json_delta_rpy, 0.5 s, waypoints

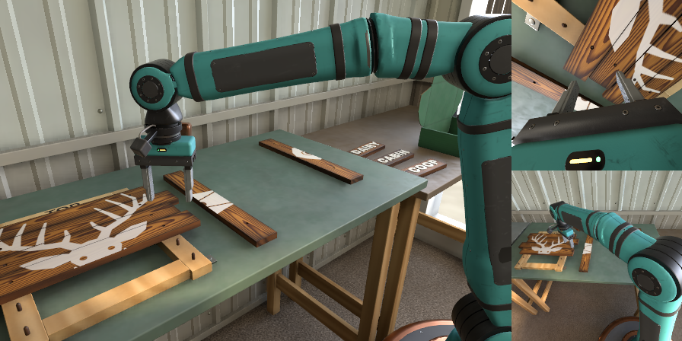R 573 486 927, 0 0 -100, 66 75 0, 68. Camera -56 783 1277, 70 -59 -40, -64 -77 1

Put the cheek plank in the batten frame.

{"arm": {"position": {"x": 25.4, "y": -110.7, "z": -14.6}, "rotation": {"roll": 0.0, "pitch": 0.2, "yaw": 37.0}}}
